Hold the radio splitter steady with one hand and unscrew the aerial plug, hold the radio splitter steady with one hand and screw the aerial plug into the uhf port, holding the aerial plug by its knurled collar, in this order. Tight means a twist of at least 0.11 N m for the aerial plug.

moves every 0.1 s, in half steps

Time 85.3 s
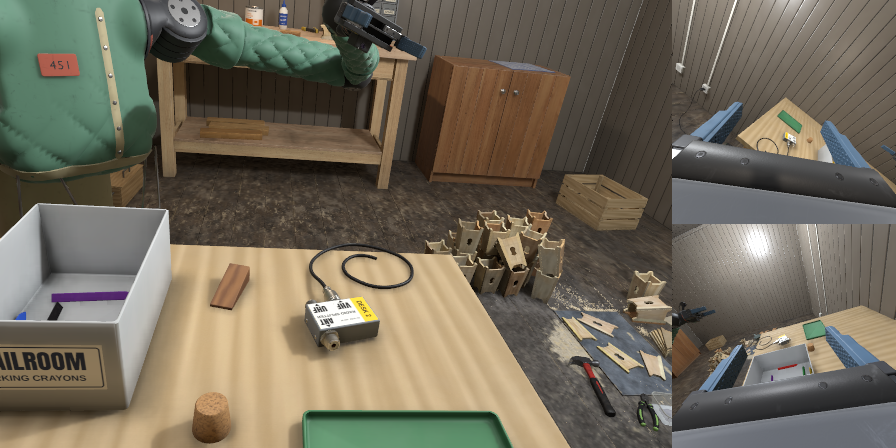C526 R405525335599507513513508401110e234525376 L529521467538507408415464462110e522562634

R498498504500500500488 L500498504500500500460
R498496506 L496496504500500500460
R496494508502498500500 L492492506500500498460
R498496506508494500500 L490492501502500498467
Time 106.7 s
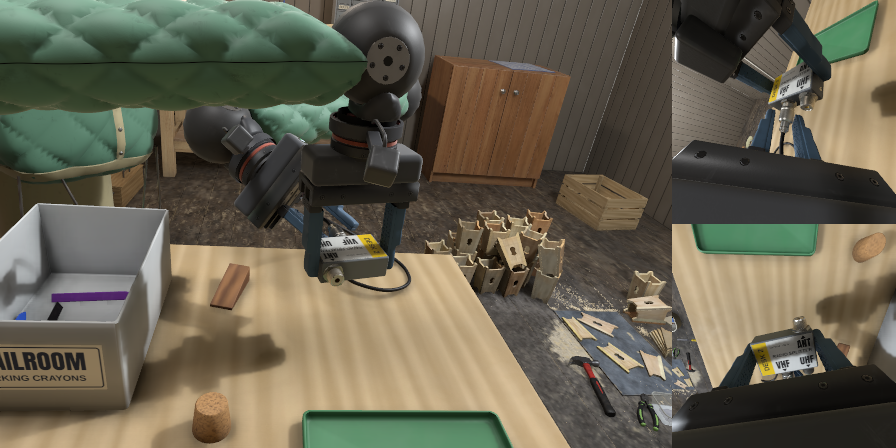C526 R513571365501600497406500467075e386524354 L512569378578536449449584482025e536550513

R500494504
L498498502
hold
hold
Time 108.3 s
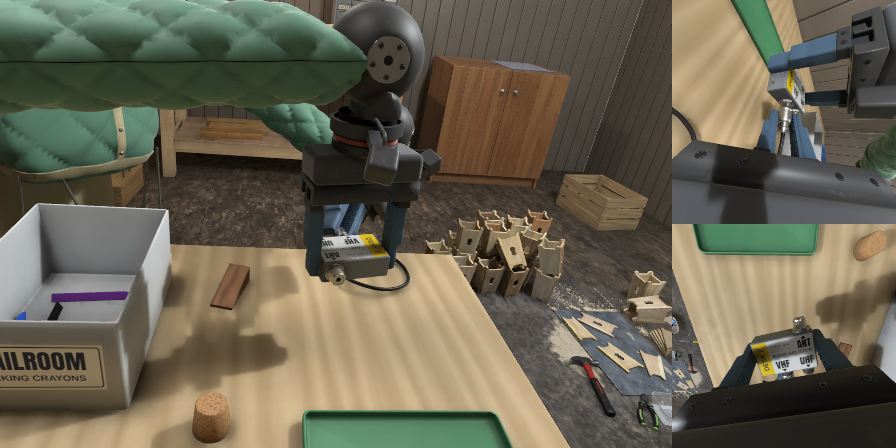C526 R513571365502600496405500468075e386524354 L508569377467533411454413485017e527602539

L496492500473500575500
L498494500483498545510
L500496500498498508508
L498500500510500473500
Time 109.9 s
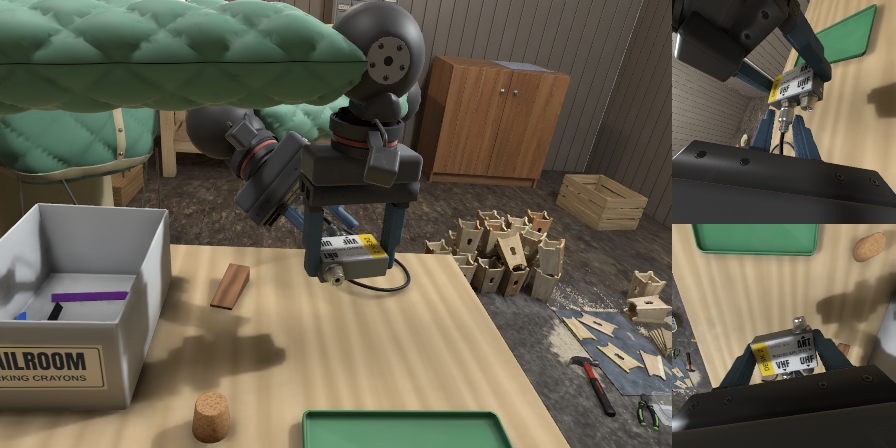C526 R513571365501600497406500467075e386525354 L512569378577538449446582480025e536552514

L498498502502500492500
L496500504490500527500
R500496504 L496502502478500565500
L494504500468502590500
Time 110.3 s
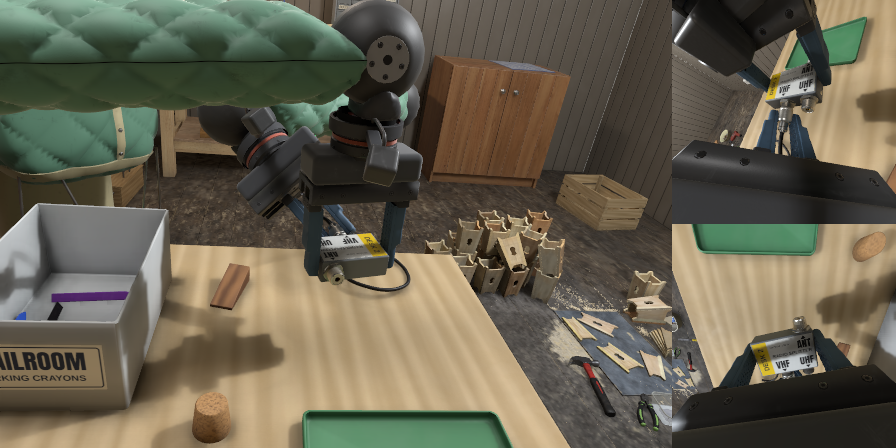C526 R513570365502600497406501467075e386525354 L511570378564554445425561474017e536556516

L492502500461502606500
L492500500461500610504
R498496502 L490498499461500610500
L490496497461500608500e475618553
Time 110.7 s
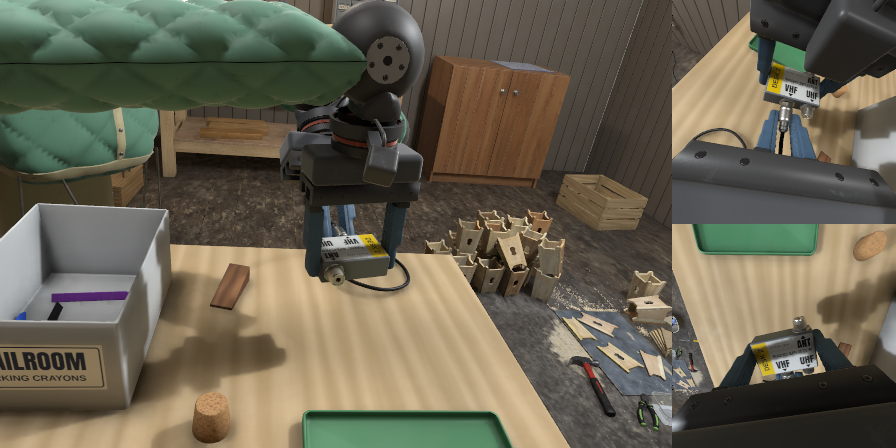C526 R513571365502600497405501468075e386525354 L509571378511567426407480469017e536575529

L490494497461498610500
L490492499461498612500
L492490500463500606500
L494488500464500600500
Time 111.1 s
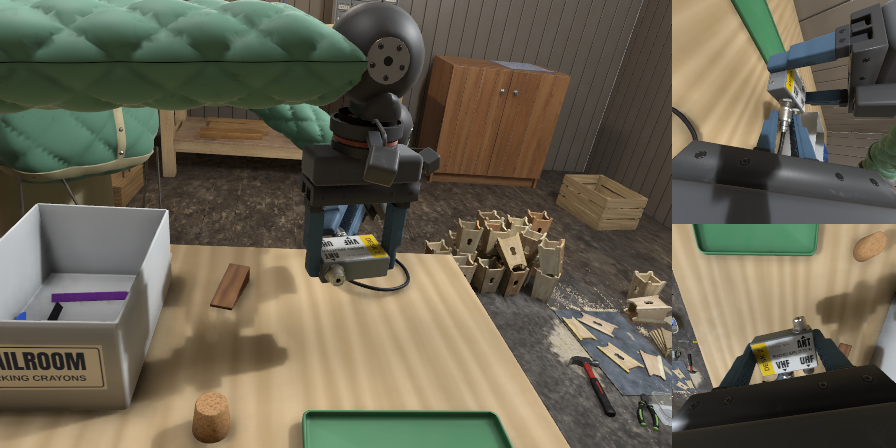C526 R513571365502600496405500468075e386524354 L508569377468534412452413484018e527601539

L498490500473500579500
L500492500483500551500
L500494500490498527500
hold
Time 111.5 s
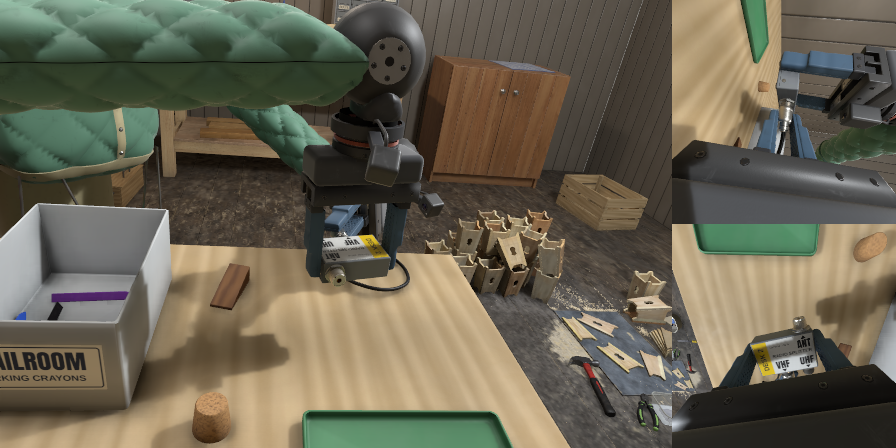C526 R513571365501600496406500467075e386524354 L508569377461512409483402494017e518616540

hold
R496494502 L502498502505500484510
L502500502510500465508
L502500500520500435500
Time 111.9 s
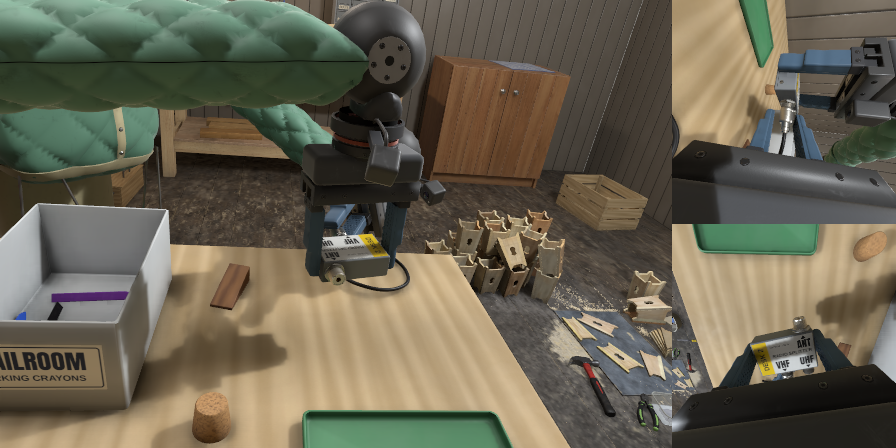C526 R513571365501600496406500467075e386524354 L508570377464525410465407489025e521612540

L500502502530498410500
L502500504536498398500
R496494500 L504500504539498392500e545382451
L506498502539498392500
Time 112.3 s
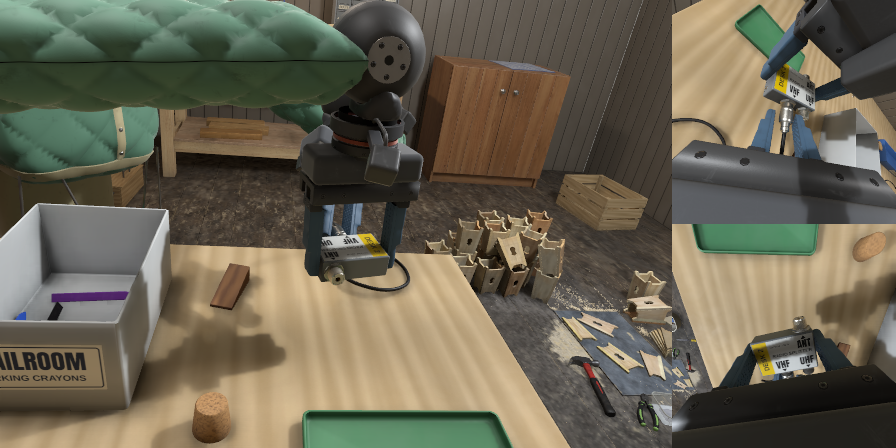C526 R513570365501600497406500467075e386524354 L509570378500562422412463470025e534586535

L506498502539498392500
L506494504539498388500
L506494504539498392500
L504494502539498394500
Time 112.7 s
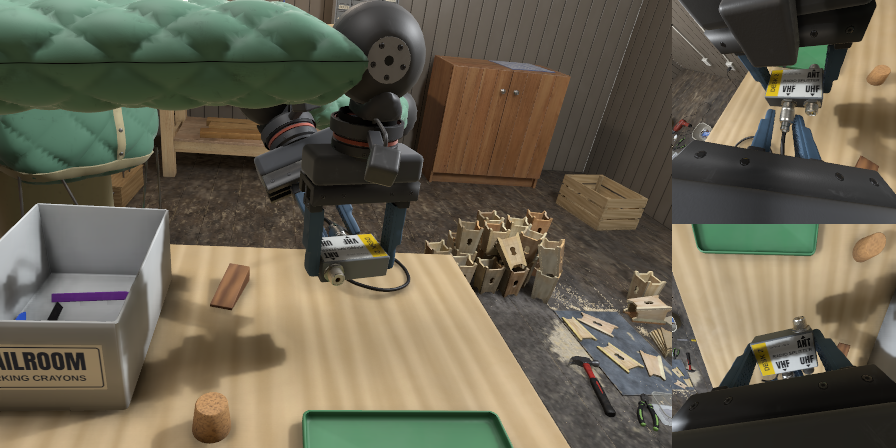C526 R513570365501600497406500467075e386525354 L511570378555559440417547470025e537563522

R498496502 L502492502536498400500e490430435
L498494502529498424500
L498496502517498455485
L498498502502500492500
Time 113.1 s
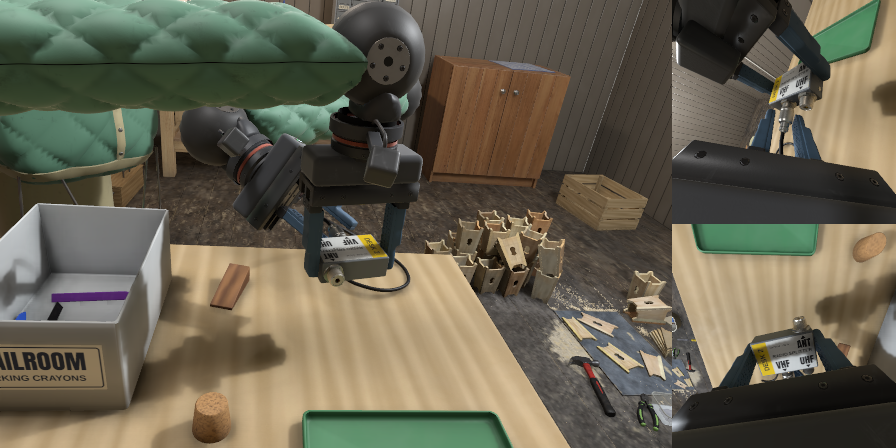C526 R513571365501600497406500467075e386525354 L511569378579536450450584481025e536550512

R500494504 L498500504490500527500
L496502502478502565500
L494502500468502592500
L492502500463500606500
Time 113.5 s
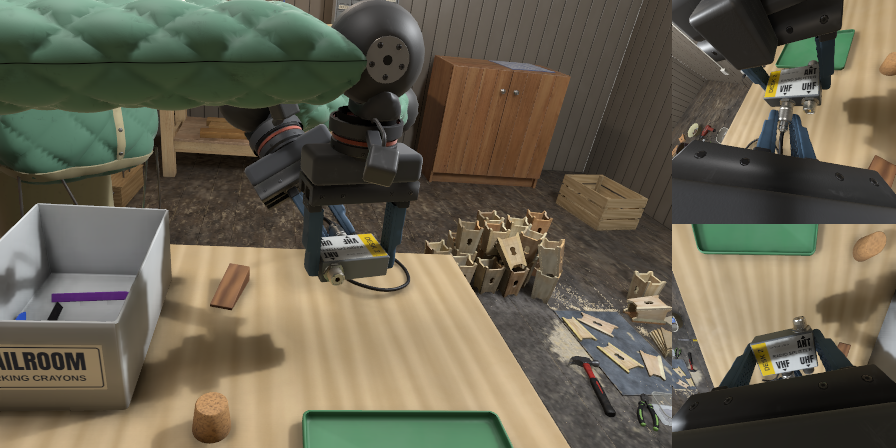C526 R513570365502600497405501468075e386525354 L511570378552561440415544471017e537560519

L492500500461500608500
R498496502 L490498497459500610504
L490496497461500608500e477618555
L490494499461500610500e463626544
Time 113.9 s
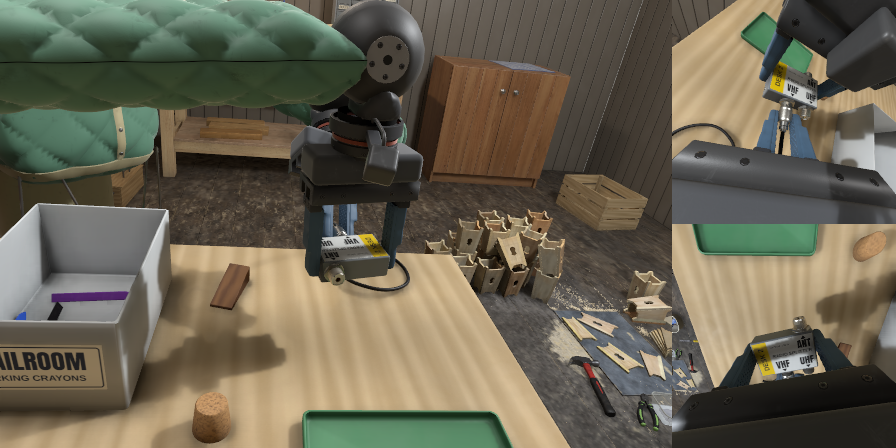C526 R513570365502600496405501468075e386525354 L509570377497562421413459471017e535581533

R496496502 L490492499461500610500
L492490498463500606500
L494490498466500602500
L498490500473498577500
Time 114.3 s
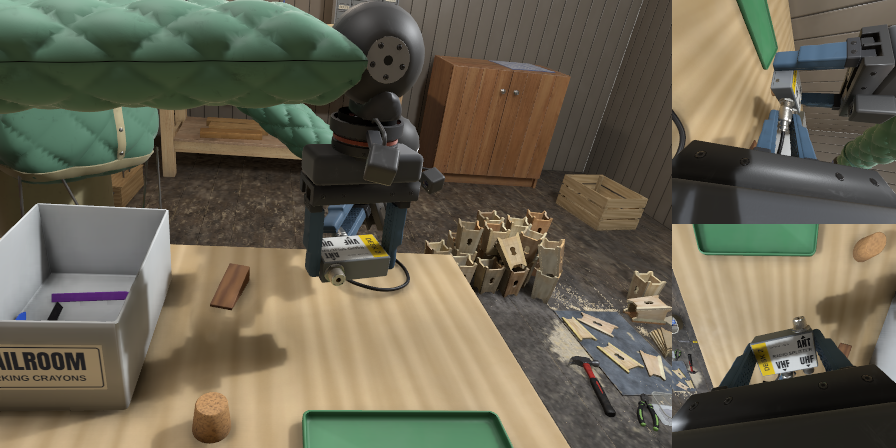C526 R513571365502600496405500468075e386524354 L508569377463523410467406489017e524607540

L500492500483498547510
L500496500496498508508
L500498500508498472500
R496494502 L500500502522500437500
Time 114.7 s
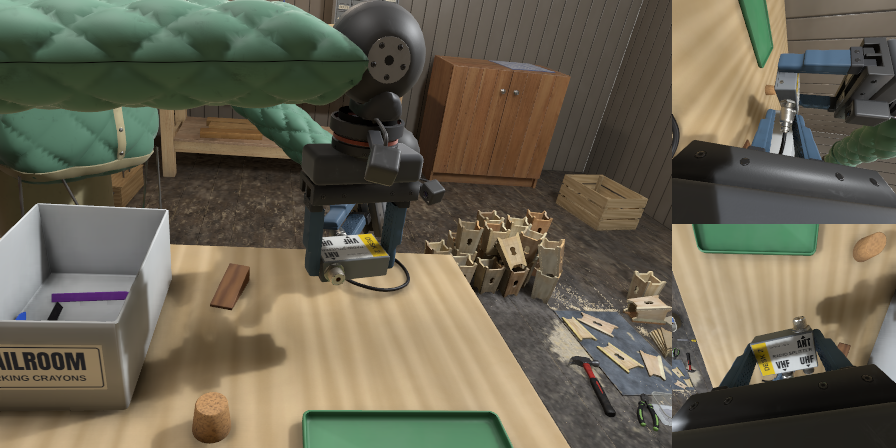C526 R513570365501600497406500467075e386524354 L508569377464524410465407489025e521611541

L500502502532500410500
L502502502536498396500
L506502502539498394500e543384453
L506498504539498392500
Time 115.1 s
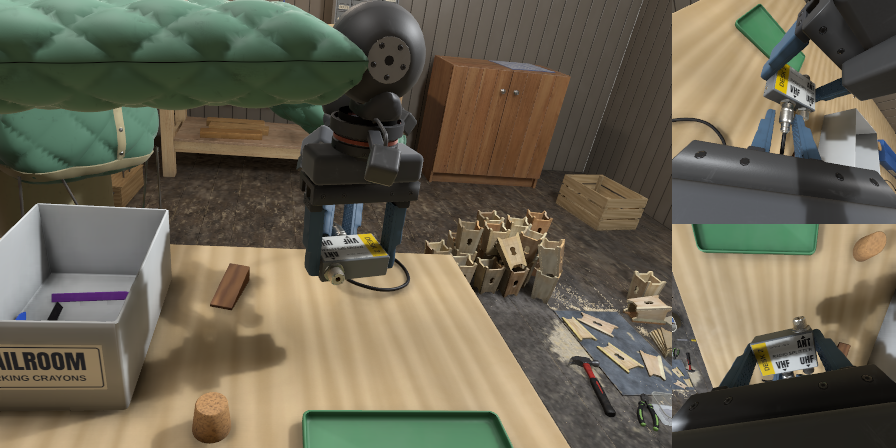C526 R513571365501600497406500467075e386525354 L509570378500562422412463470025e534586535

R498496500 L506498504539498390500
L506496502539498390500
L504494502539498390500
L504492504539498392500
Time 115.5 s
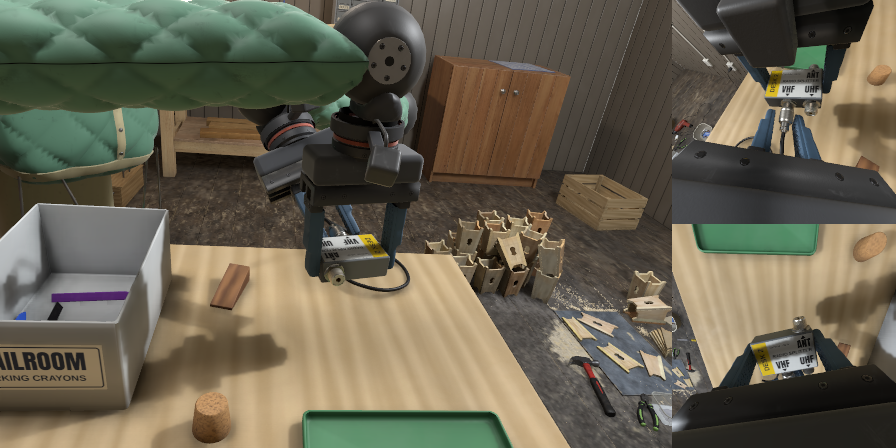C526 R513571365501600497406500467075e386525354 L511570378555559441417547470025e537563522

L502492504536498402500e488430433
L498492502529498424500e487454447
L498496502519500451500e490470465
L498498502509500477500
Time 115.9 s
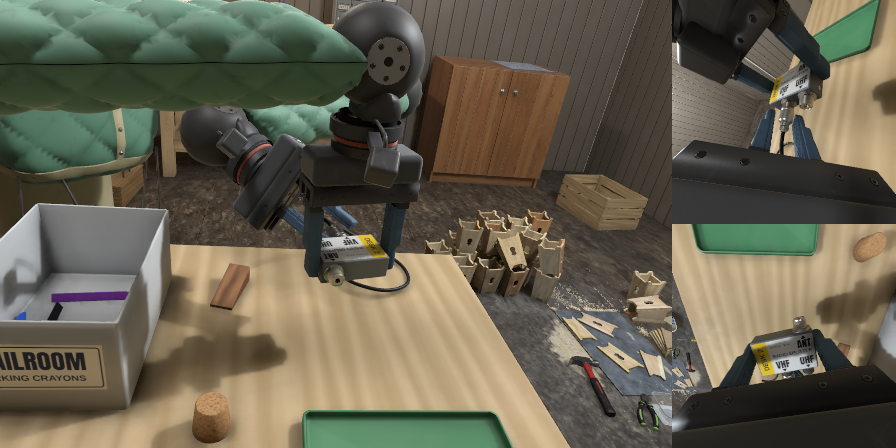C526 R513571365501600497406500467075e386525354 L512569379579534450452586482025e536549513

hold
hold
hold
L498498502495500516485
L496500500488500537500
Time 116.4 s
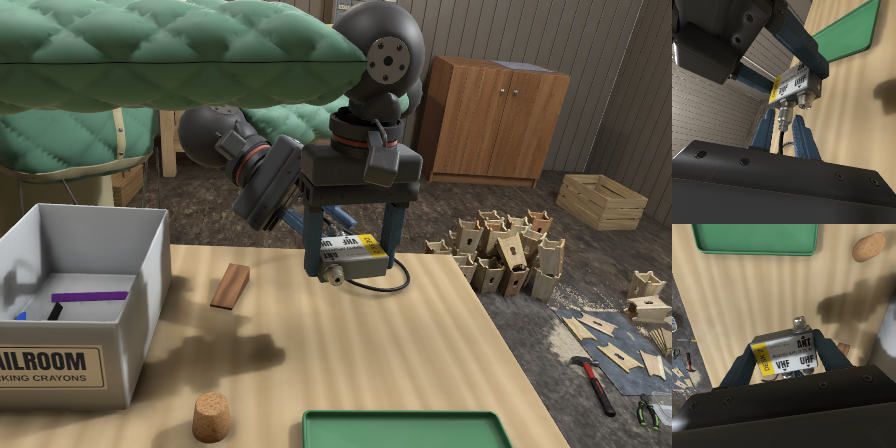C526 R513571365501600497406500467075e386525354 L511569378578537450448583481020e536550512

L496502500476500565500
L494502500469502588500
L494502500464502602500
L492500500461500606500
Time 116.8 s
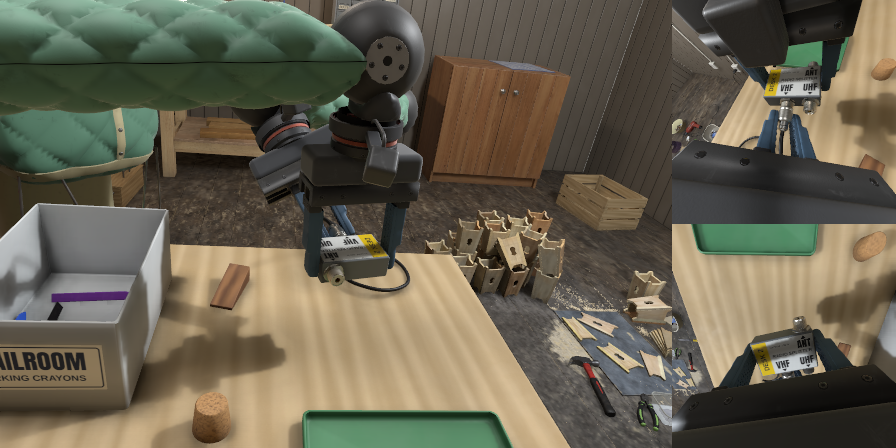C526 R513570365502600497405501468075e386525354 L510570378545564438411534470017e537563523

L490498499459500610504e486614561
L490496497461498608500e477618553
L490494497461500610500e467622548
L492492498461500608500e456626539
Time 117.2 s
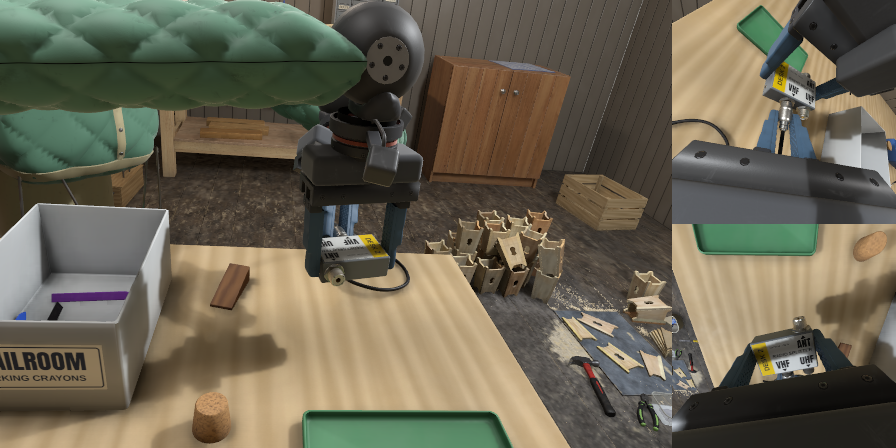C526 R513571365502600496405501468075e386525354 L508570378491558419418449472017e533587536

R496494502 L492490498463500606500e442630527
L494490498466500598500
L496492498473498575500
L498494500483498547510
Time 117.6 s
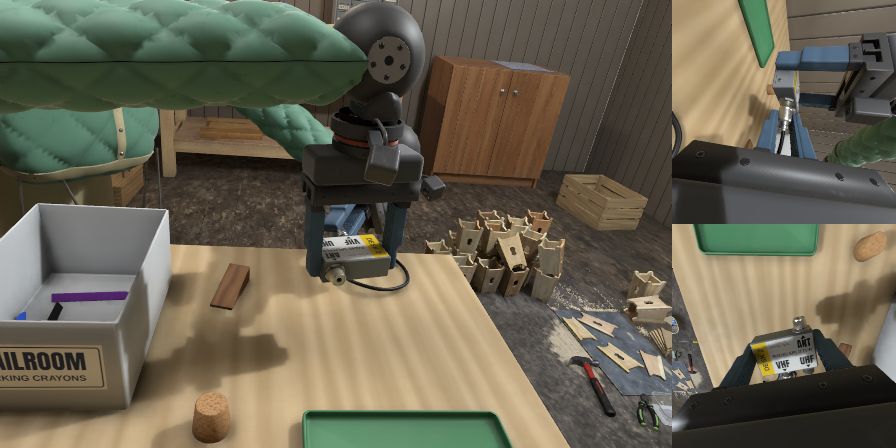C526 R513571365502600496405500468075e386525354 L508569377462519409473404491017e521612541

L500496500496500508508
L500500500510500473500
L498502500522500435500
L498502500532498410500
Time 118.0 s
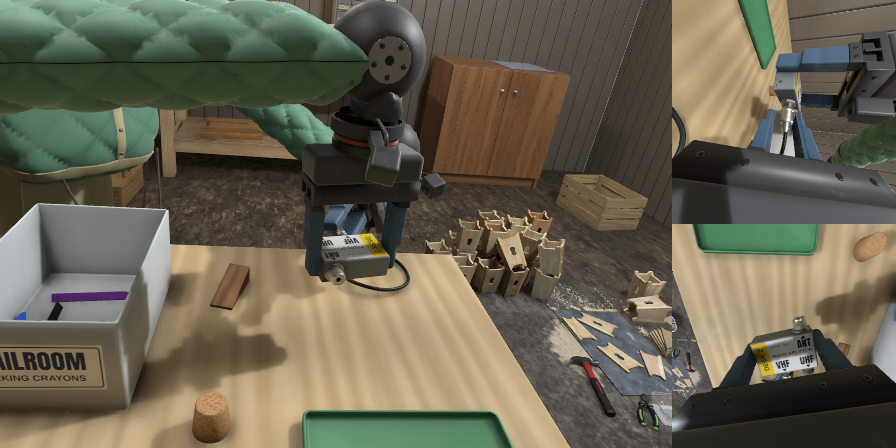C526 R513571365501600497406500467075e386525354 L508569377466530411457411486025e525606541

L502502502536498398500
L506502504539498392500
L506500504539500390500
L504498502539498392500
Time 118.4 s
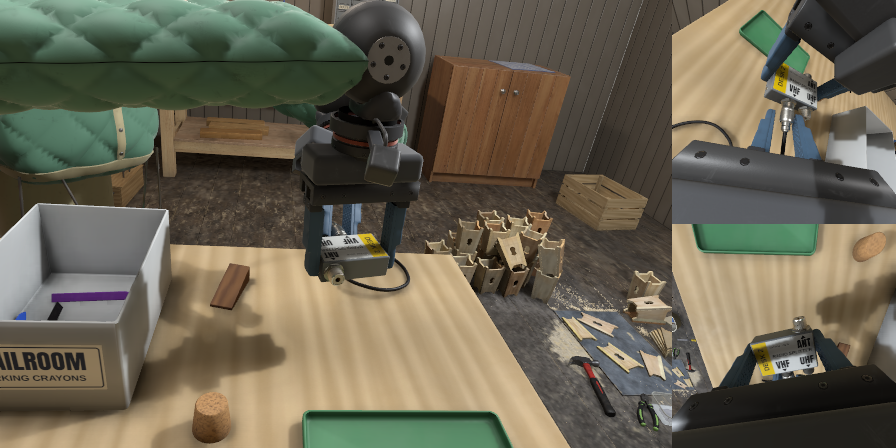C526 R513570365501600497406500467075e386525354 L509571378507565424409473469025e536579533

L506496502539498390500e508404428
L504494504539498390500
L504494504539498392500
L502490502536498400500
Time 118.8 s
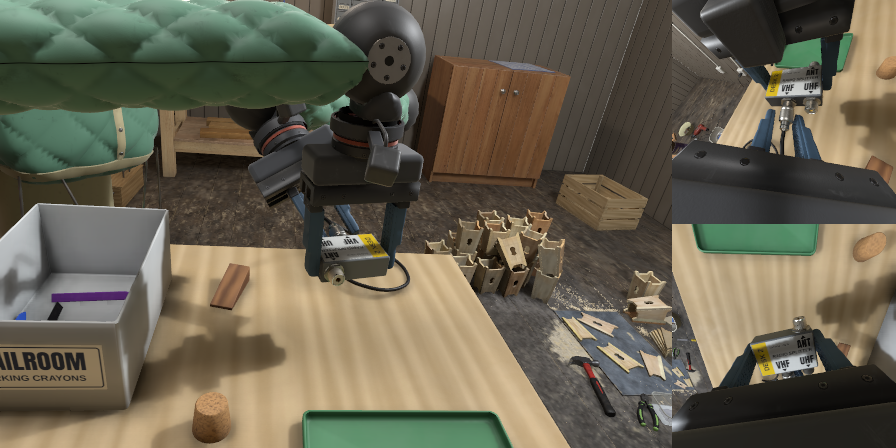C526 R513571365501600497406500467075e386525354 L511570379561555443423557472025e537557519

L500492502527498425500
L498494502517498453485
L498500502504500492500
R500496504 L498500502492500528500
